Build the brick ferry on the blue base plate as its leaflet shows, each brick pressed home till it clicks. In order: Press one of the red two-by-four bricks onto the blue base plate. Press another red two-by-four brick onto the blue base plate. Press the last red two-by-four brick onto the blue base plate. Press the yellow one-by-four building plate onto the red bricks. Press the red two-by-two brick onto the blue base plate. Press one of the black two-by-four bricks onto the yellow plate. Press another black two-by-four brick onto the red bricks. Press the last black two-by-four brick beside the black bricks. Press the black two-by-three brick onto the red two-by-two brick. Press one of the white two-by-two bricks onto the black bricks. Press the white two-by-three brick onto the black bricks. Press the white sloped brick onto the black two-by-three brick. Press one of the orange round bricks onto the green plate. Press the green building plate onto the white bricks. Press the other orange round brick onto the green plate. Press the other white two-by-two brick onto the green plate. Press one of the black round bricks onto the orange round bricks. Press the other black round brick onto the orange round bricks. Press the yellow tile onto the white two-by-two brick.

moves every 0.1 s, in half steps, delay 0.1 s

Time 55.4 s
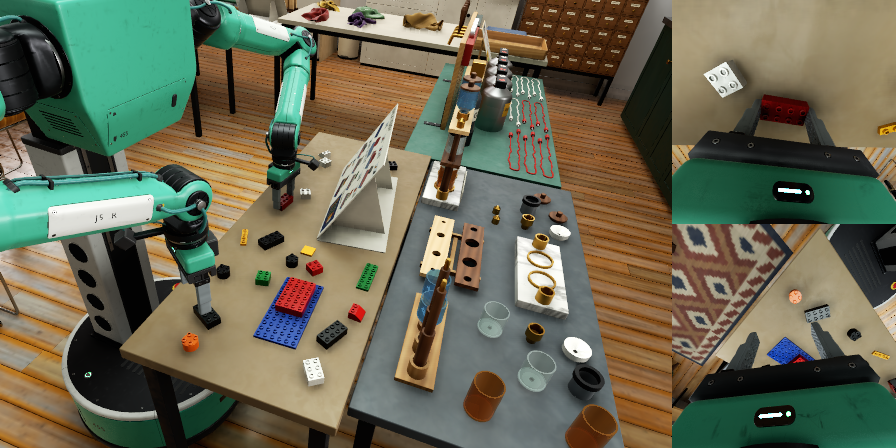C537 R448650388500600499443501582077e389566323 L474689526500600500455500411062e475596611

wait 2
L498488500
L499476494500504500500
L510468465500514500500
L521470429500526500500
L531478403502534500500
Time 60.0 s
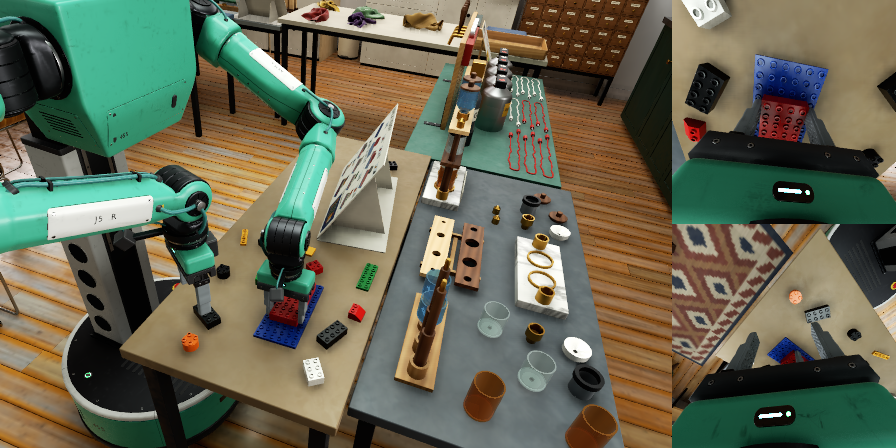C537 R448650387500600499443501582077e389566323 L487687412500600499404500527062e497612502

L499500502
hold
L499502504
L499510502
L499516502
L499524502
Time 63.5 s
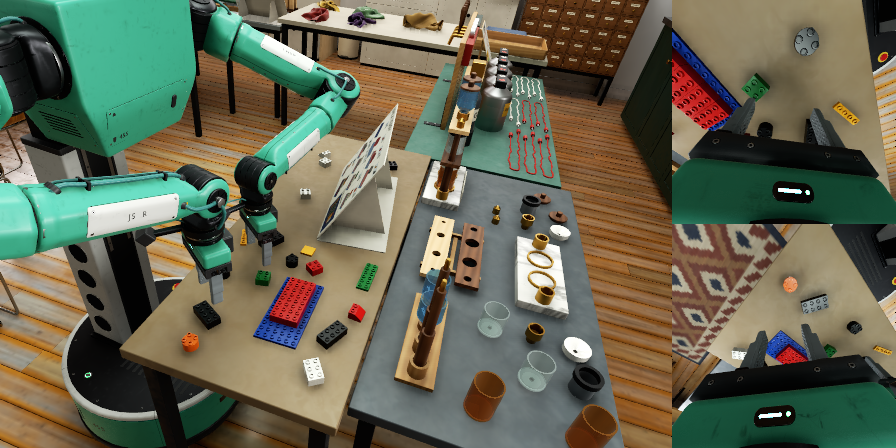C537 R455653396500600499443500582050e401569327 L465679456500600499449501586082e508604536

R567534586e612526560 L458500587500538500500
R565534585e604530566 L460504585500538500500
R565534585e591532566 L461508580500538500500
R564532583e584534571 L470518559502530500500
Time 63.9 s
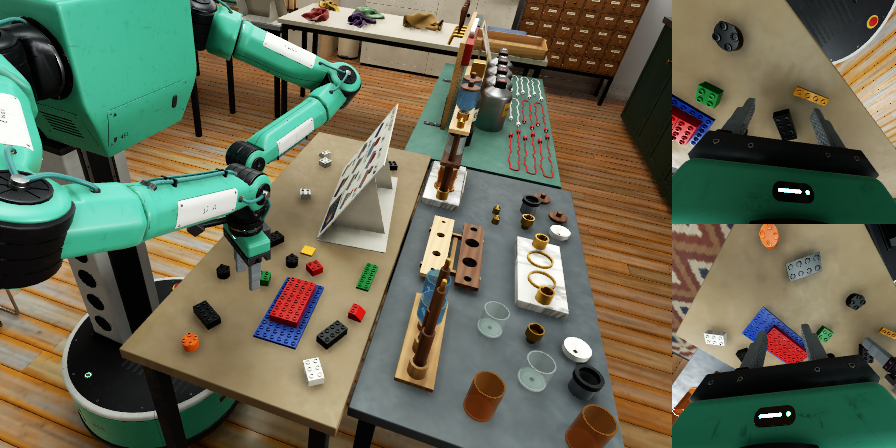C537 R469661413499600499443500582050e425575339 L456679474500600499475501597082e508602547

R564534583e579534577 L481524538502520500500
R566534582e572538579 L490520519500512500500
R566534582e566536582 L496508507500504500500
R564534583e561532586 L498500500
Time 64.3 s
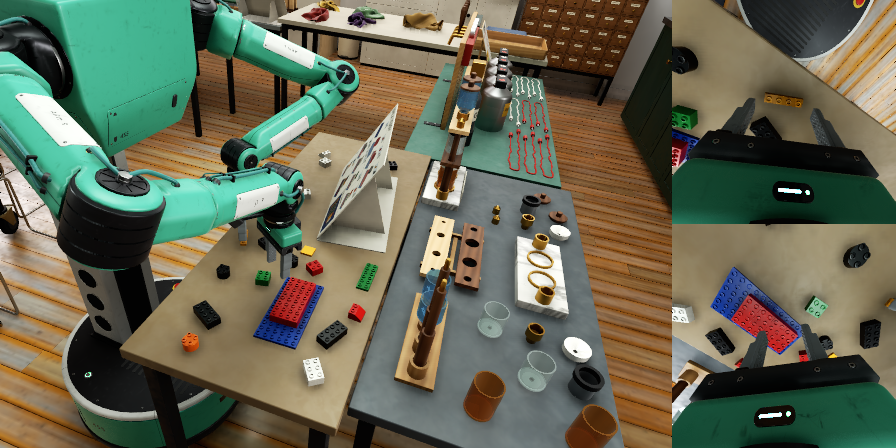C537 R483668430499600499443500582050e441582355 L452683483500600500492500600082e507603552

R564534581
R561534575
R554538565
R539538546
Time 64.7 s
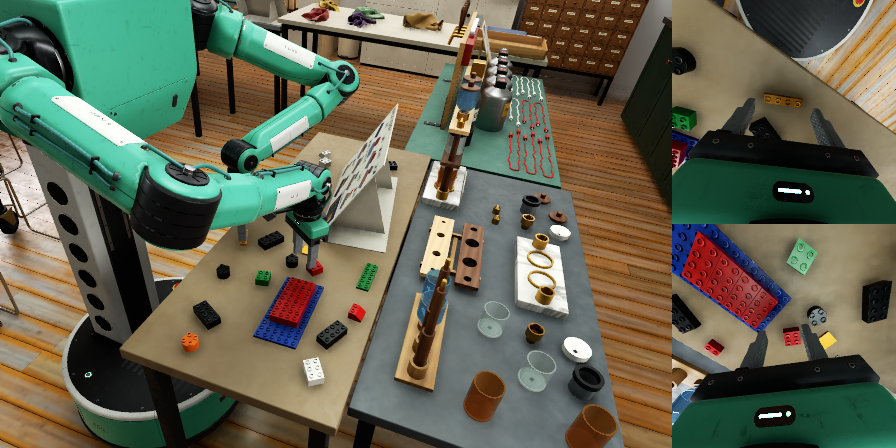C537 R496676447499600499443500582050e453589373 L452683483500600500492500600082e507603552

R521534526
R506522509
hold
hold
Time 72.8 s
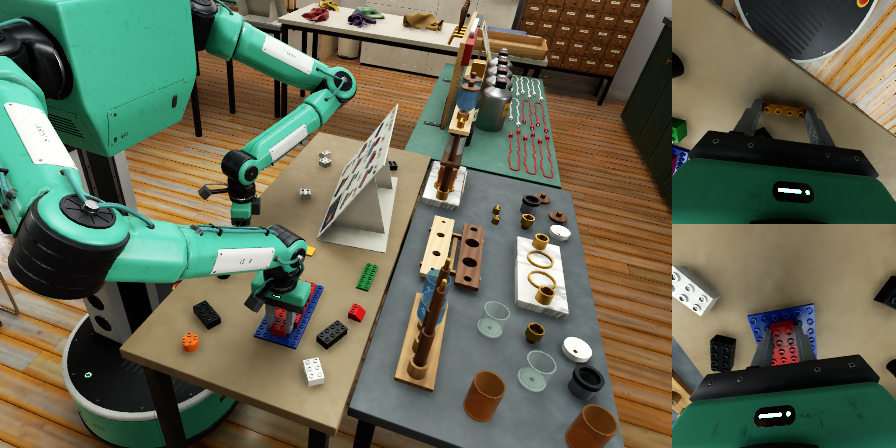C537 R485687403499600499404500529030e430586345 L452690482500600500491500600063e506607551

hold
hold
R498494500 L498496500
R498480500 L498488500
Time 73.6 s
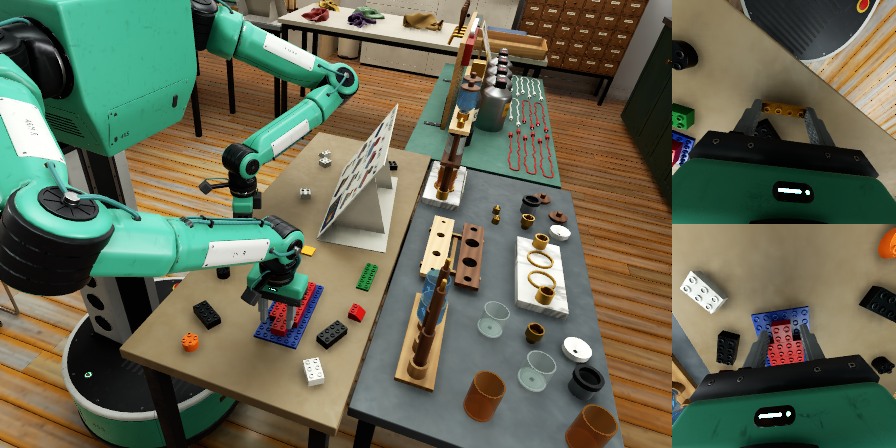C537 R482679400500600499403500524045e428582342 L453684481500600500484500599063e507604551

R443450432500468502500e430456452 L543468450502460500500
R446456433500470502500e429462458 L548482446500462500500
R454460442500474500500e433468465 L550490446500462500500
R461468454500480500500e446474475 L550494444500460498500
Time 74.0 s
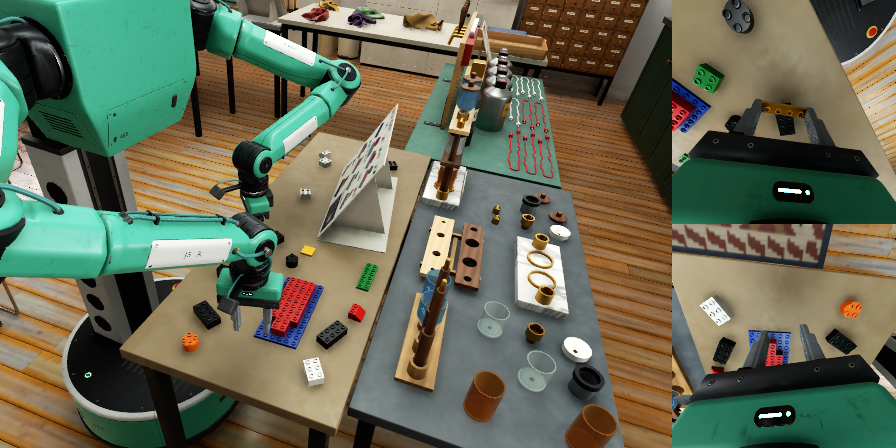C537 R471669386500600499400500503045e413573332 L462678471499600501457499590063e508601548

R471476466500484500500e461480483 L550496444500460498500
R483488484e482496494 L550496444500462500500
R495494495 L550496446500462500500
L550496446500462498500
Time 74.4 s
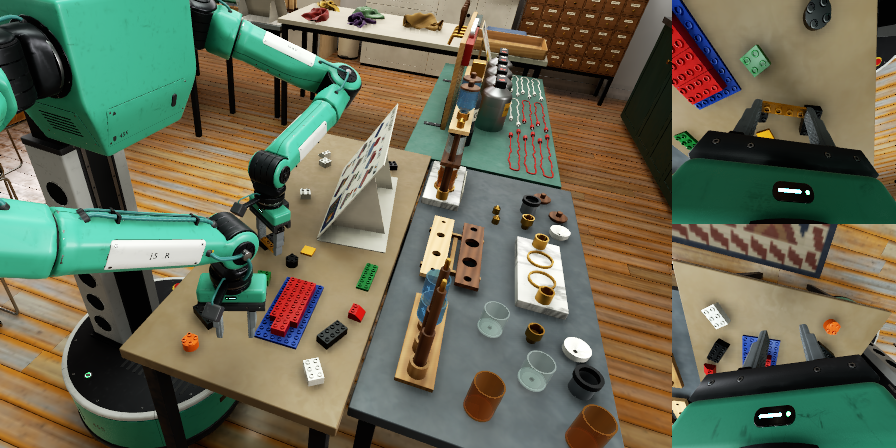C537 R466665380500600499400500494045e403568327 L473677459499600501433498574063e508602542

L550496446500462498500
L550494444498462499500
L550498444498460499500
L548500446500462500500
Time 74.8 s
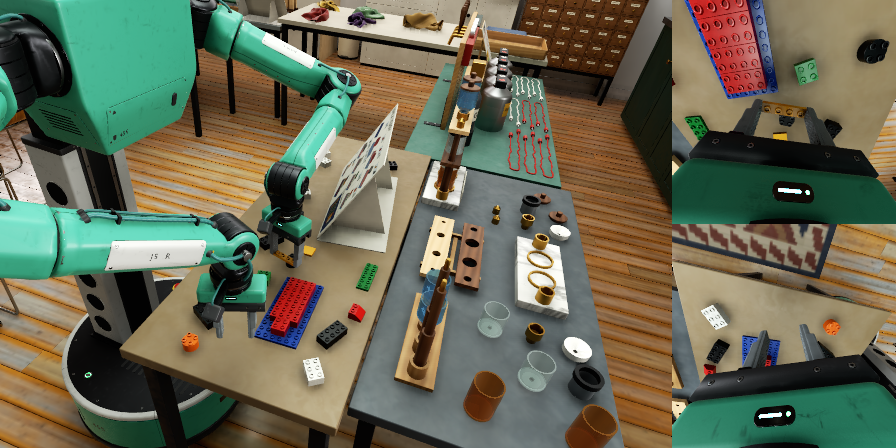C537 R467665380500600499400500494045e403569327 L484677447499600501415499553063e508603535

L547504449500464500500
L537516460500470498500
L523526476500478498500
L510520489500488498500
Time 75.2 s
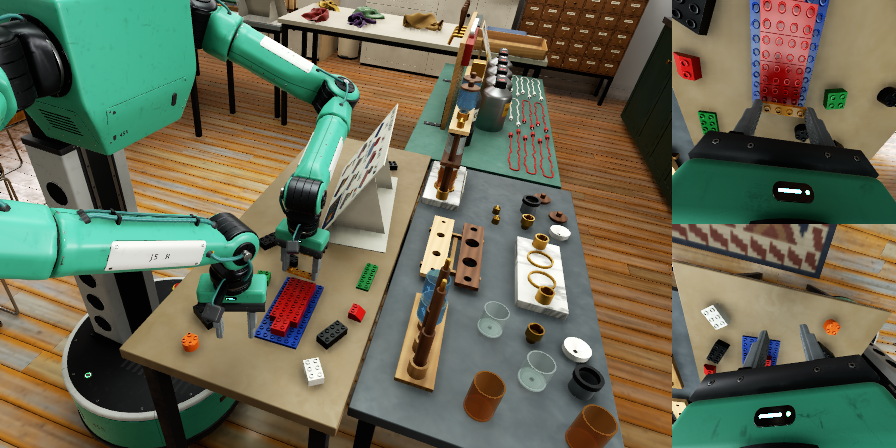C537 R467665380500600499400500494045e403569327 L493679437499600501405498531063e507605527

hold
hold
hold
hold
hold
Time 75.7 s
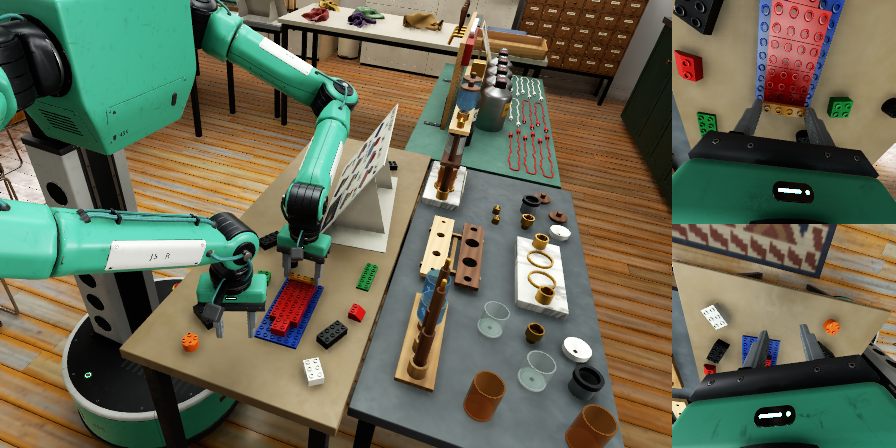C537 R467665380500600499400500494045e403569327 L494681436499600501404499528063e506606525

L499498504
L500498506
hold
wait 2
L500502500498498500500
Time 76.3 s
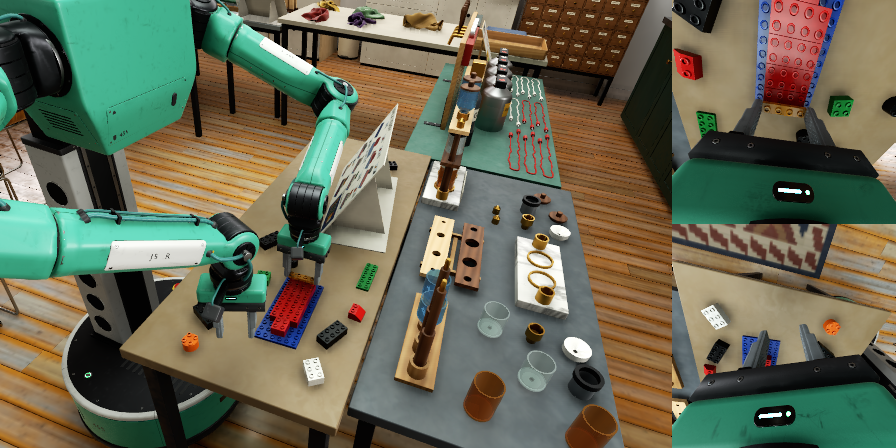C537 R467665380500600499400500494045e403569327 L494681437499600501404499528063e506606526

L500506498498498499500
L500506500
L499504502
L499502504
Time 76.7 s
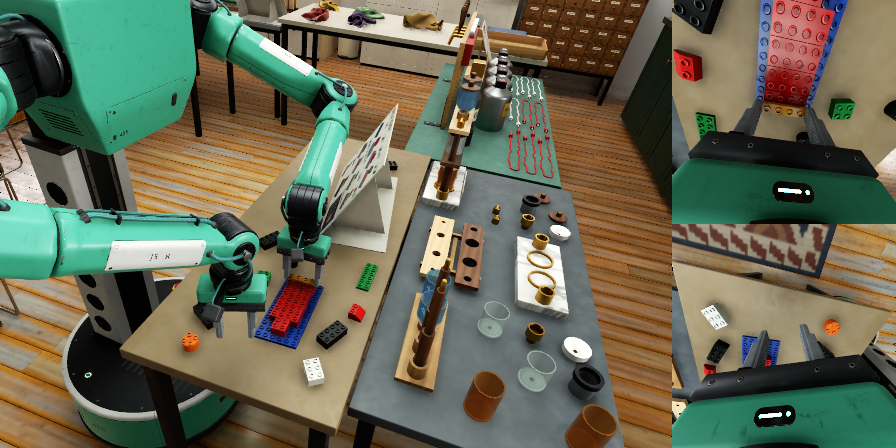C537 R467665380500600499400500494045e403569327 L494683437500600500404500527063e506607526

L499502504
hold
L500500502
hold
L499500502
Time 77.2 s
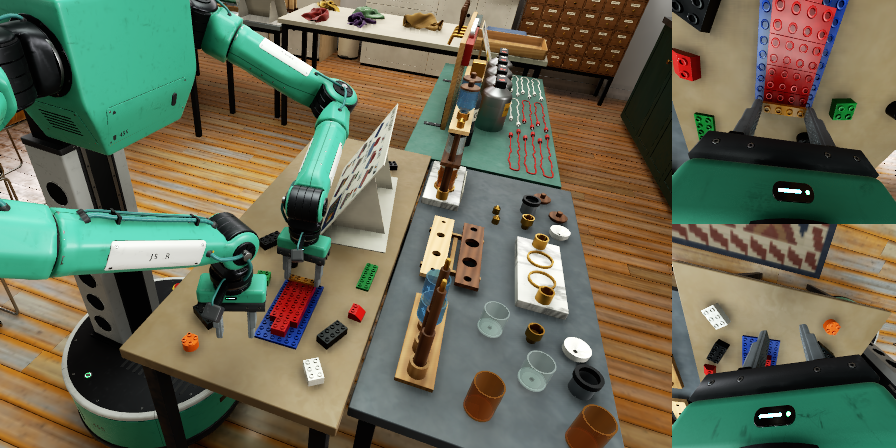C537 R467665380500600499400500494045e403569327 L494683437500600500404500527063e506607526

hold
L499502504
L499508504
L499514502
L499518502
L499520502
hold
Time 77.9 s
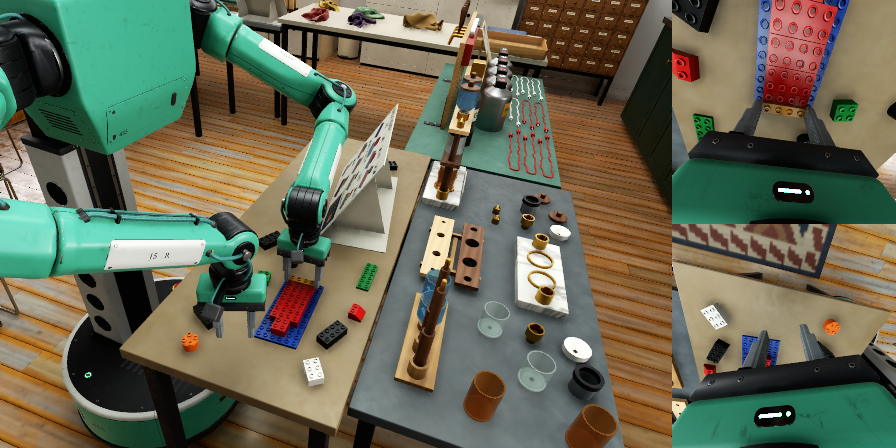C537 R466665380500600499400500494045e403569327 L494684437500600500404500527063e505608526

hold
L499510502
L499502502
L499500502
hold
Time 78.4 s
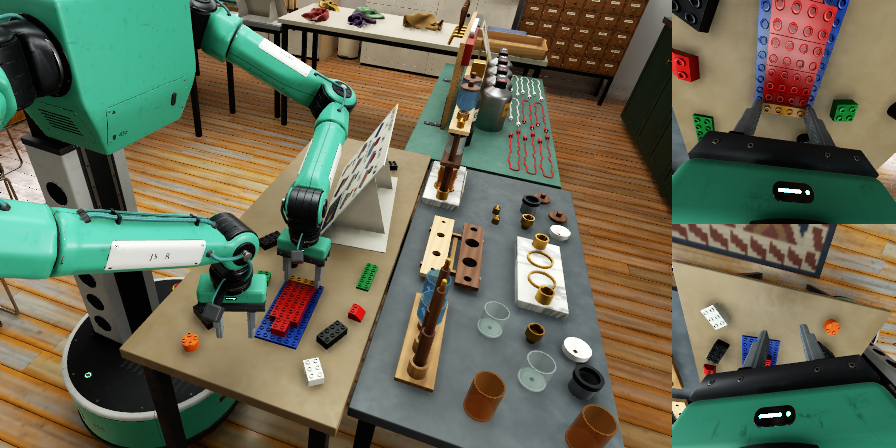C537 R467665380500600499400500494045e403569327 L494684437500600500404500527063e505608526

hold
L499500502500500500514
hold
hold
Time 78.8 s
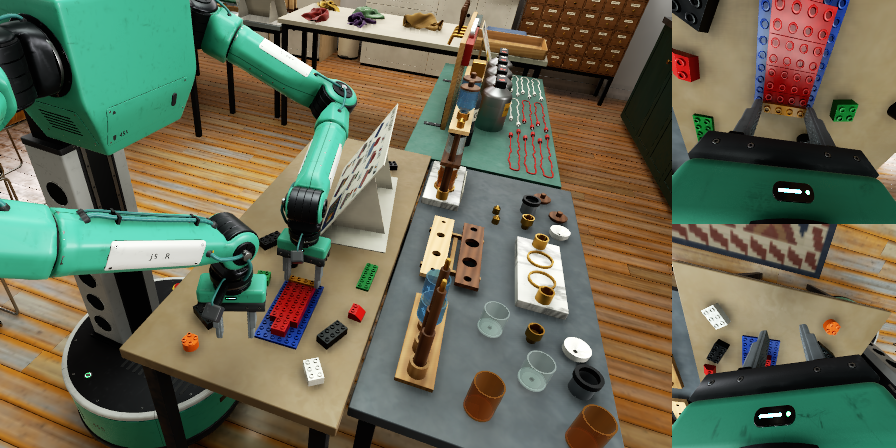C537 R467665380500600499400500494045e403569327 L494684437500600500404500527069e505608526

hold
R515502509500492500537 L499492502
R541510523500480500500 L499480502
R567518535500470500500 L495474514498492500505
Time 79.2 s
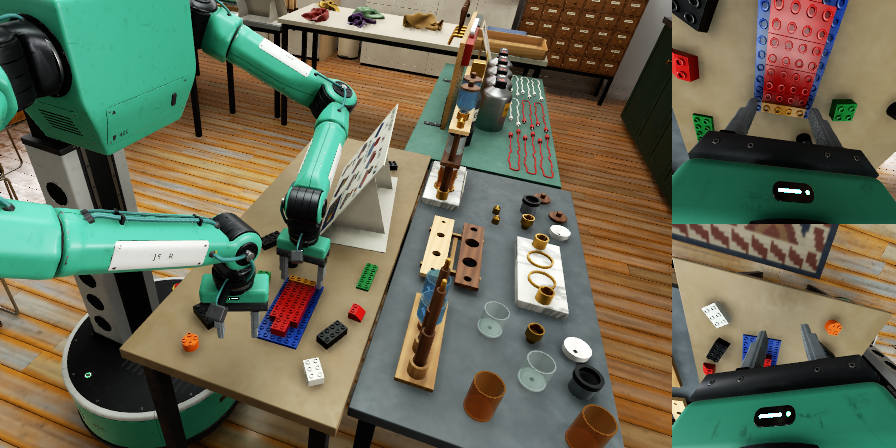C537 R469666381500600499401500490060e404569328 L494683437500600500404500527077e505608526

R582524539500464500500 L484476533500478500500
R587524542500462500500 L473484548500468500500
R588522544500462500500e584520553 L468488554500464500500
R588524544500462498500e581520558 L469494555500462502500
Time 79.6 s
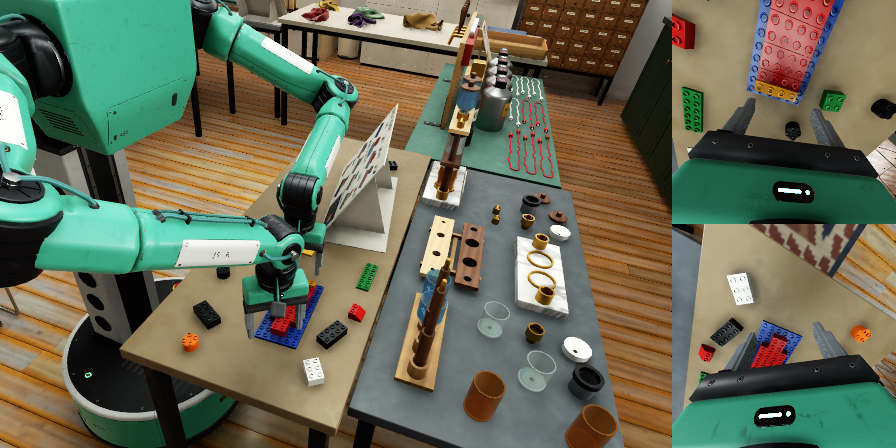C537 R486671389499600500406499465082e420573336 L490679444500600500401500511082e506607532

R587524542500460498500e576524561 L469498555500462502500
R585526540501460498500e570532565 L469500555500464500500
R582530539501462498500e564534566 L467500556500464500500
R568530532500468498500 L467500556502464500500
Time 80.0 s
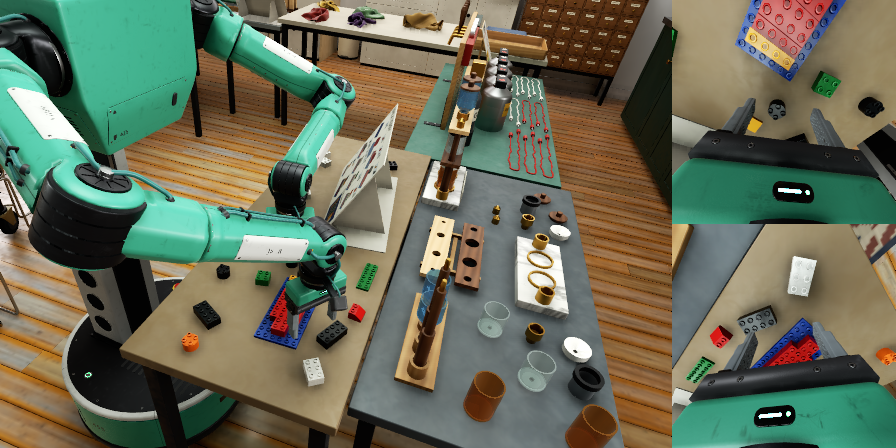C537 R504677397500600500420500440082e436577349 L484679455500600499401500484082e505609543

R545534522500476498500 L467500556502464500500
R523528511500486498500 L467500556500464500500
R505514503 L468500554500464500500
L468502554500464500500
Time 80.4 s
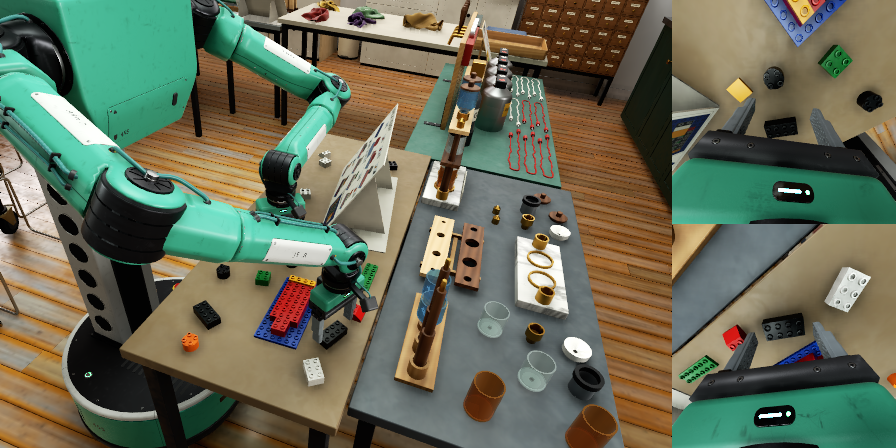C537 R513683401500600500430500428082e443583358 L477679466500600500409500458082e502612553

L469506555502464500500
L471514549502466501500
L478522535500472502500
L488522519500482500500
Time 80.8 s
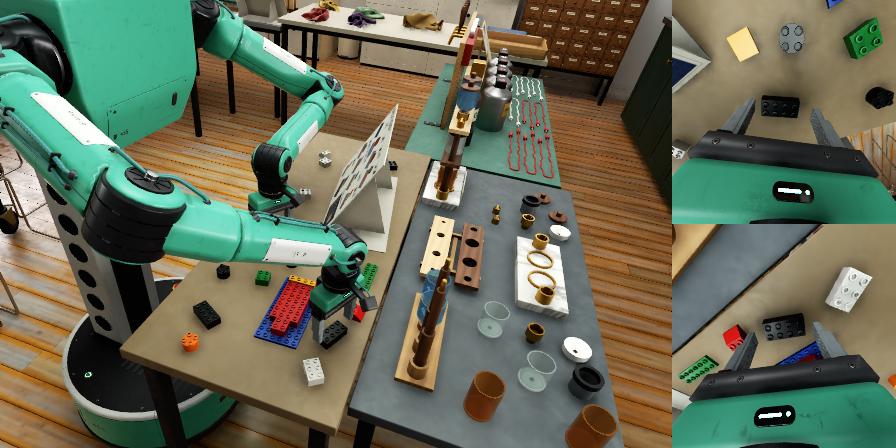C537 R513683401500600499430500428082e443584358 L471681477500600500423500437082e497615564

L494510508
L496502501
hold
hold
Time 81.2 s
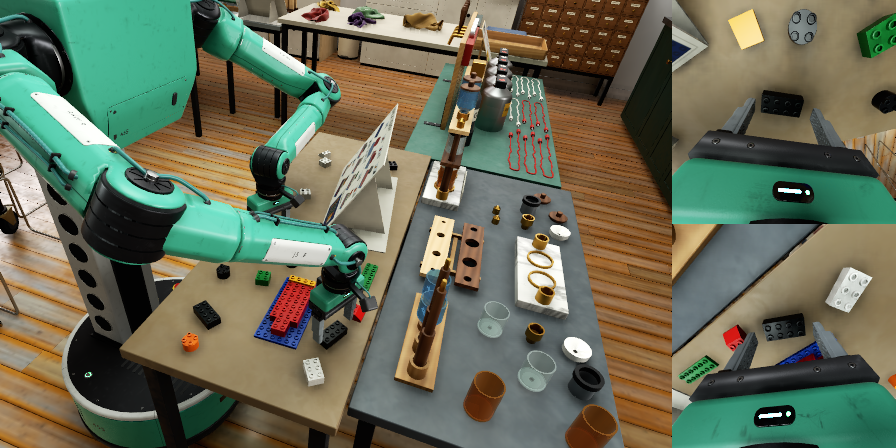C537 R513683401500600499430500428082e443584358 L470683478500600500426500433082e495617566

hold
hold
L498498499
R498498499
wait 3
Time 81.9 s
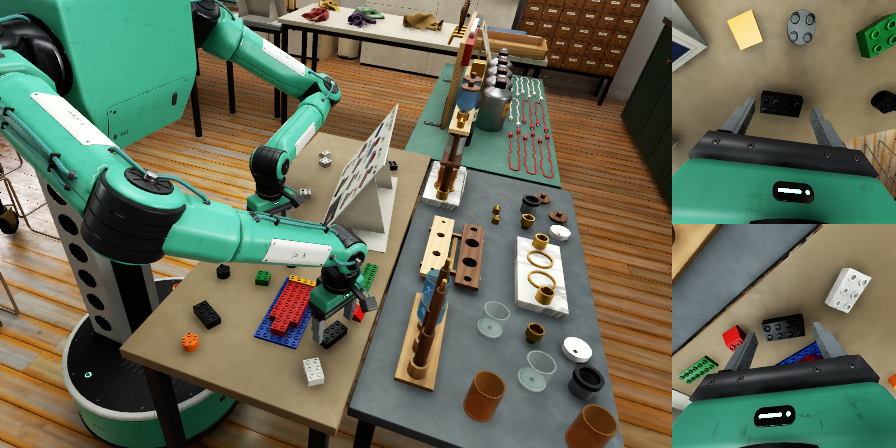C537 R513683401500600499430500428082e443584358 L470683478500600500426500433082e495617566

R498514500502498500500 L501504504500498500500
R499530502 L502510508500494500500
R497530503 L500518508
R498516500500500500460 L499522504
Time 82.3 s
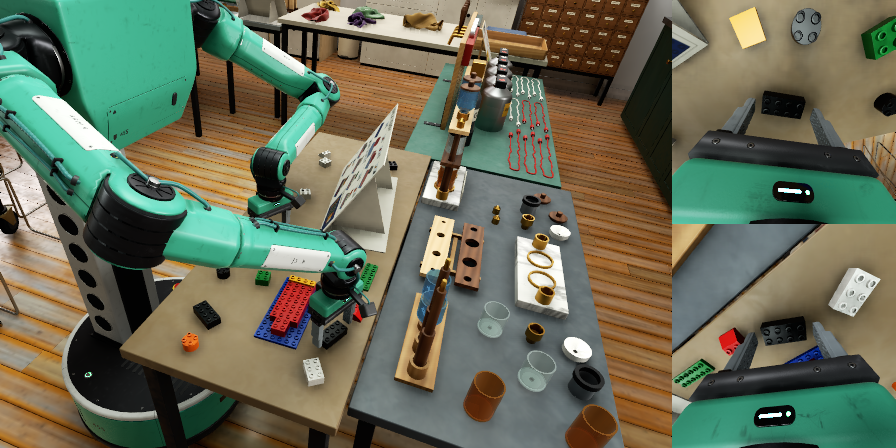C537 R513687401500600500431501428082e443586359 L471685479500600500428500431082e495618567

R498504499500500500460 L498520500
R498500499500500500460 L498512499
R498498500500500500490
R498498500500500500490 L498500500
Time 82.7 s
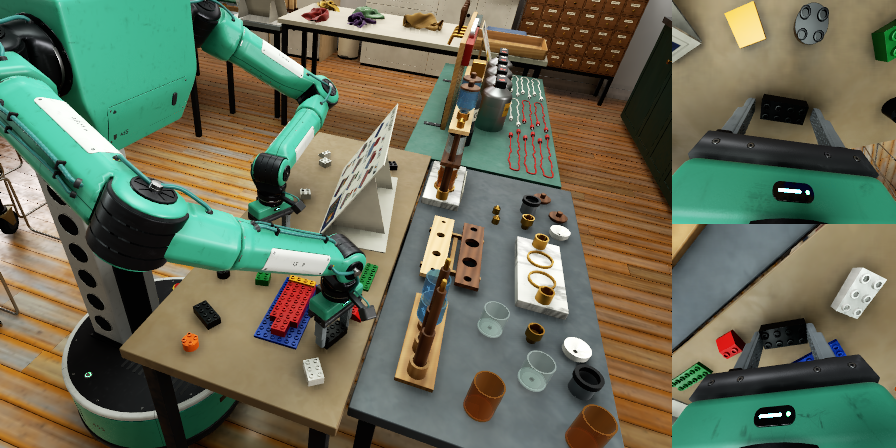C537 R513688401500600500431500428062e443587359 L471689479500600500428500431082e494619567

R498498500500500500490 L498500500500500498460
L498500500500500498460
L498498500500500500460
L498498500500500500490
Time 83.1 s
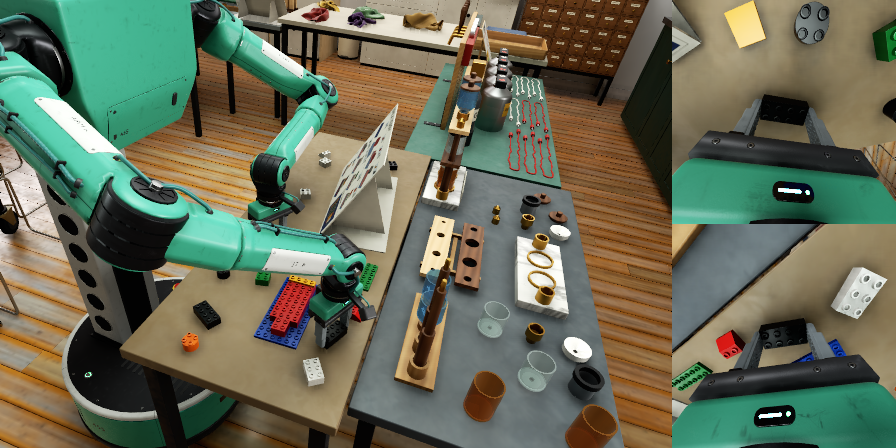C537 R513688401500600501431500428062e443587360 L471689479500600500428500431062e494619567

L500498500500500500490
L498498500500500500490
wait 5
R498488500
R496474501500504500500
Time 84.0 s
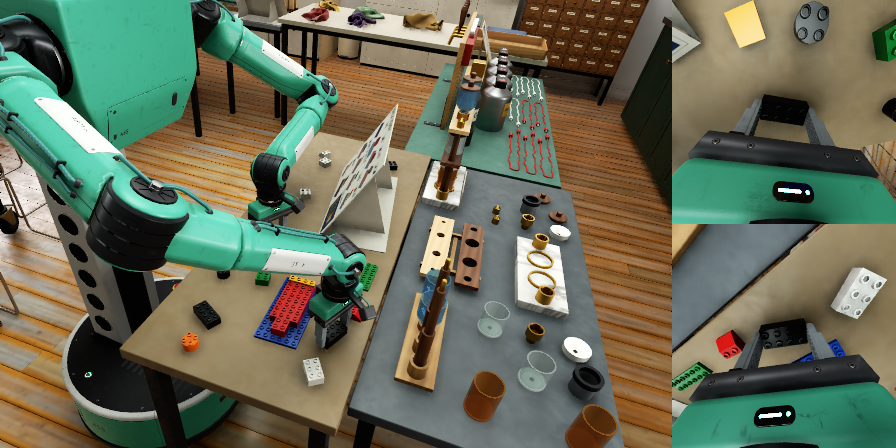C537 R513688401500600501431500428062e443587360 L471689479500600500428500431062e494619567

R493462506500516500500
R491456513500530500500e500472492
R485458522500538500500
R478464528498540500500
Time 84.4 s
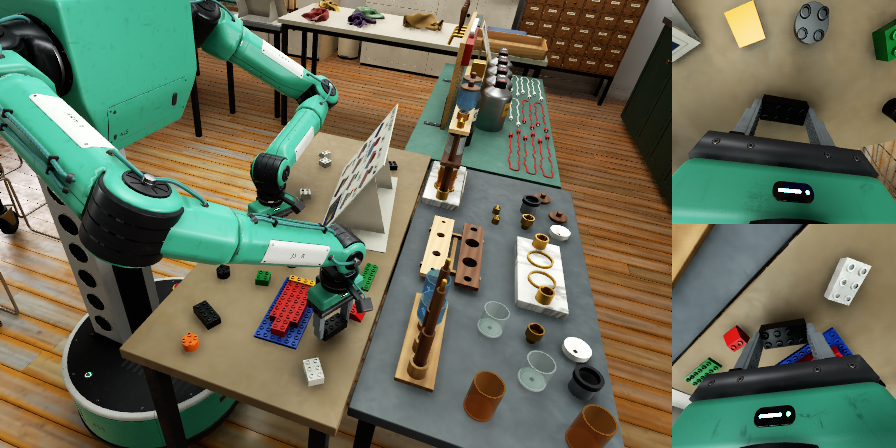C537 R512682402500600501423501436062e443583357 L471689479500600500428500431062e494619567

R472474534498540500500
R471480538500538500500
R471486540500538500500
R471488540500540500500e508494508
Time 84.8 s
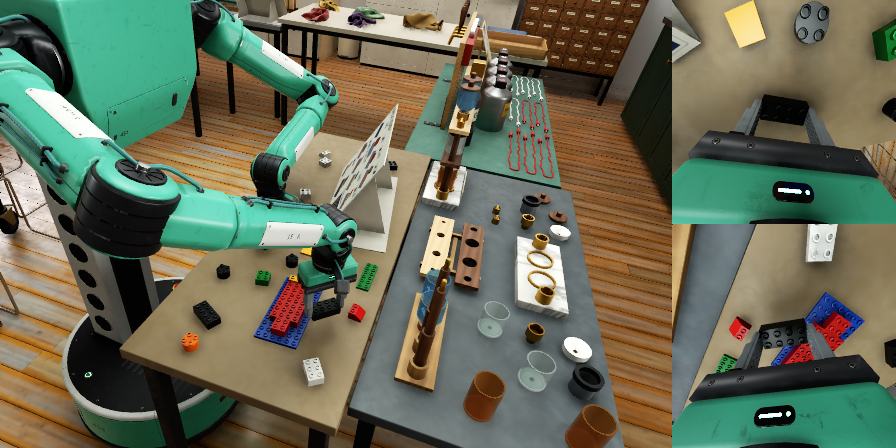C537 R507676409500600500408500460062e443580356 L471689479500600500428500431062e494619567

R469490541500540500500
R469492541500538500500
R467496541500538502500
R467496541500540502500
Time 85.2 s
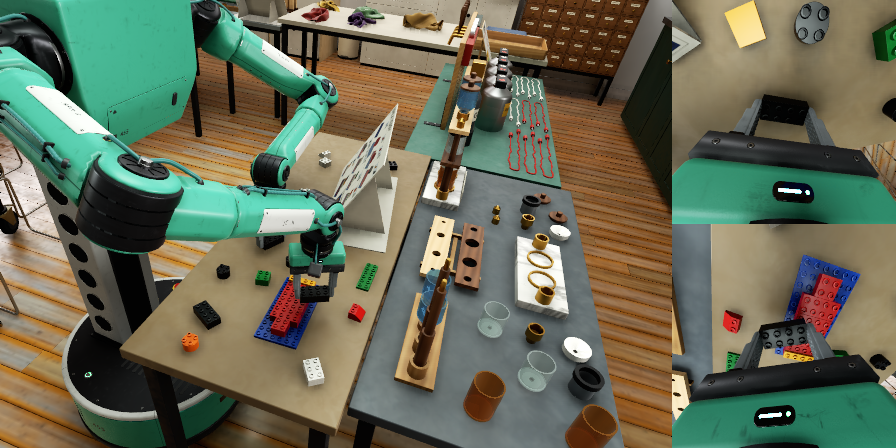C537 R501674418501600500401501488062e444579357 L471689479500600500428500431062e494619567

R470498543500540500500
R471502540500538500500e509504512
R475514531500534500500
R485522520500526500500
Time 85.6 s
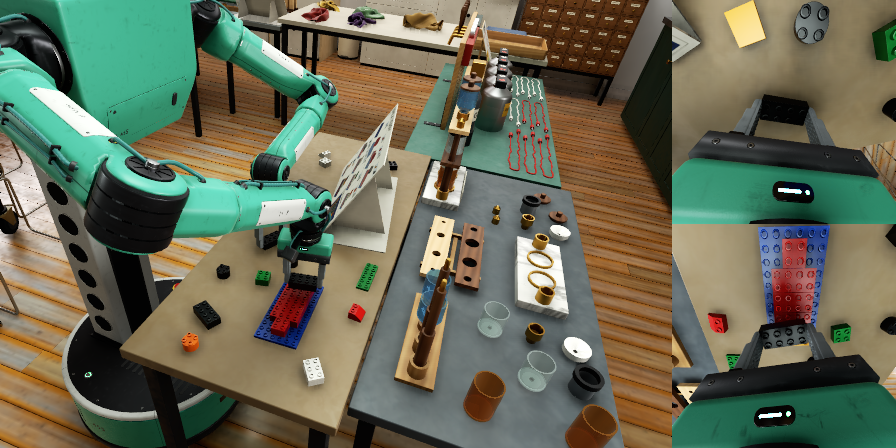C537 R495675426500600500401500516062e445580359 L471689479500600500428500431062e494619567

R490518511500514500500
hold
hold
hold
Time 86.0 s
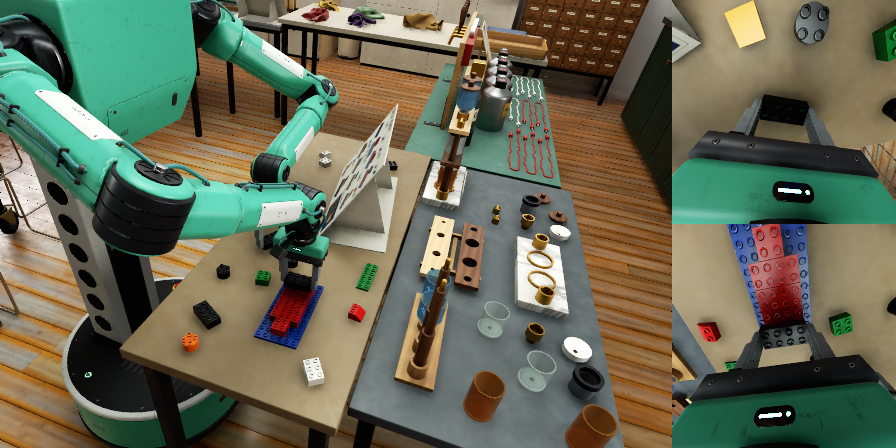C537 R493678429500600500404500528062e446582361 L471689479500600500428500431062e494619567

R497508503
R497516503501502498500
R497514505
R500506502
R500502502
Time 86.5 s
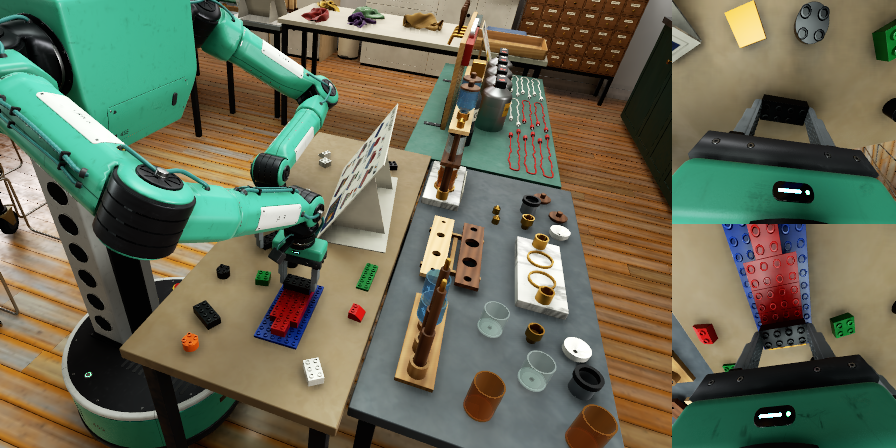C537 R492680429501600500404500529062e445584361 L471689479500600500428500431062e494619567

R498502500
R498502500
R498500499
R498500499
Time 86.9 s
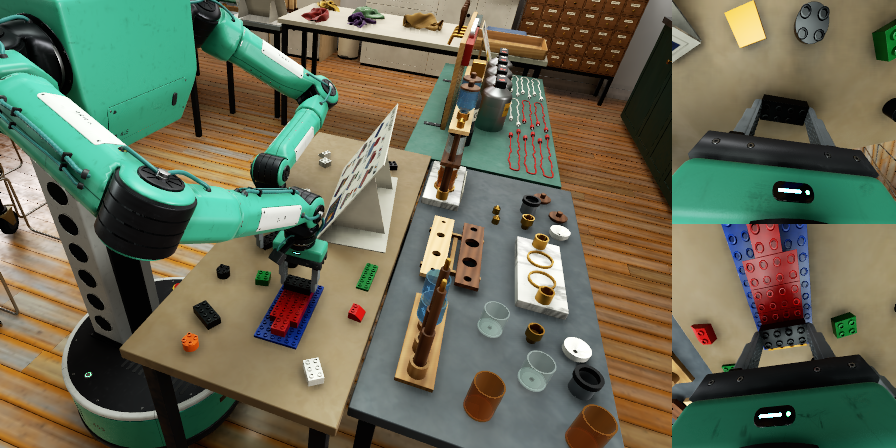C537 R493681430501600500404501529062e446585361 L471689479500600500428500431062e494619567

R496500499
R498502500
hold
R498510500
R498518500
R498524500
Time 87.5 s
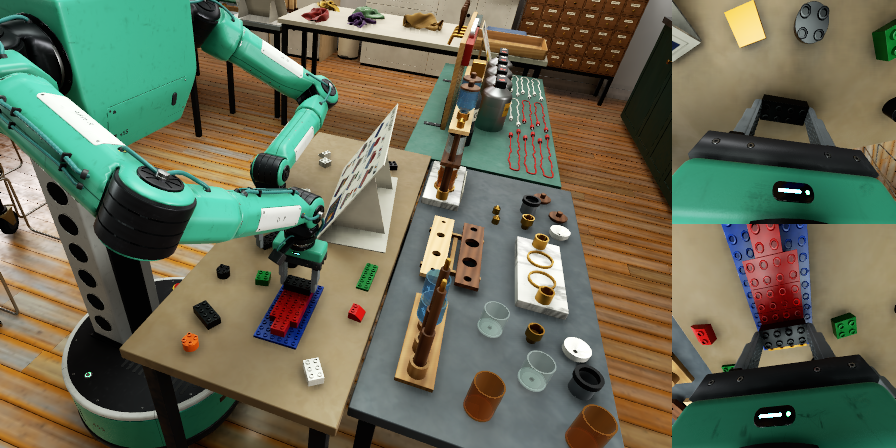C537 R493681430501600500404501529062e446585361 L471689479500600500428500431062e494619567

R498530500
hold
L502500500
R498514499
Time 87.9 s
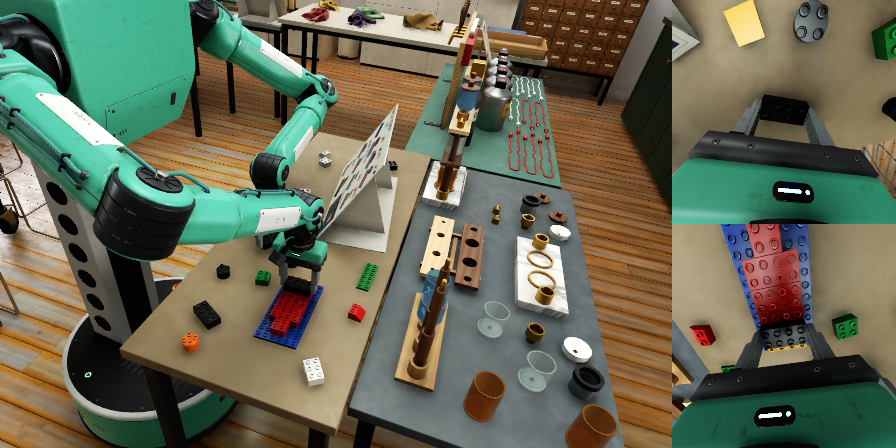C537 R493682430501600500404501529062e446586362 L470689479500600500428500431062e494619567

R498502499
R498500499
hold
hold
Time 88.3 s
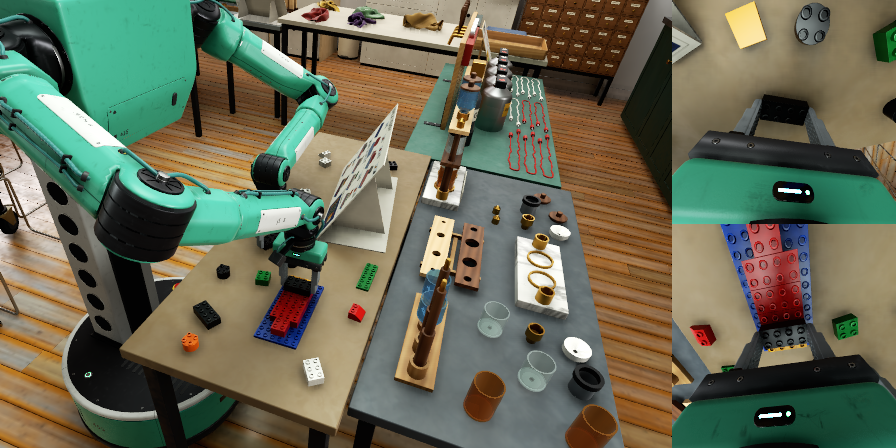C537 R493682430501600500404501529062e445586361 L471689479500600500428500431062e494619567

R498500500500500500515
hold
hold
hold
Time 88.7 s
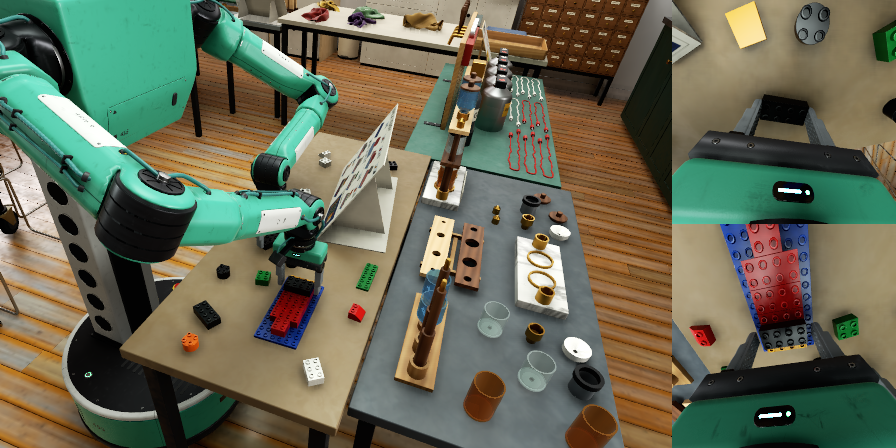C537 R493682430501600500404501529077e445586361 L471689479500600500428500431062e494619567

R498496500
R498480500
R491464498500502500505 L498496500
R463460485500510500500e485470473 L498486500
R429468473500520500500 L499474496500502500500
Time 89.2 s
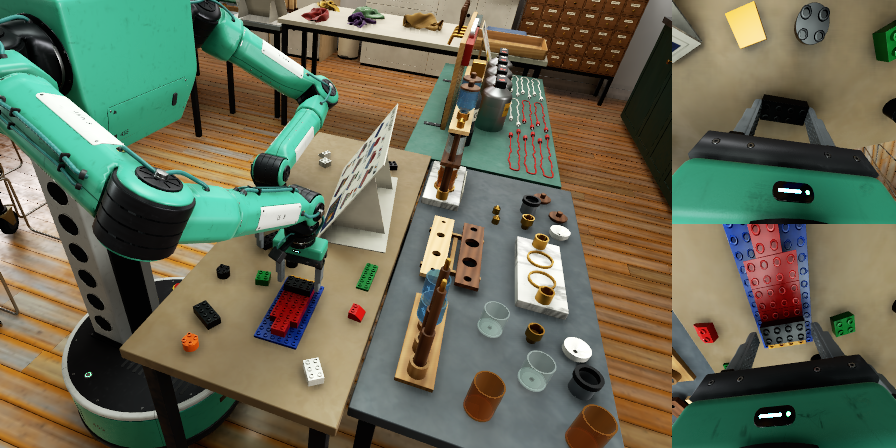C537 R492679430501600500405501530083e445584360 L471689479500600500428500431062e494619567

R408480464500528500500 L504454483500516500500
R399490462500530502500 L508442465500530500500
R399496462500530502500 L517446444500538500500e536470439
R399500462499528502500 L521462429502538500500
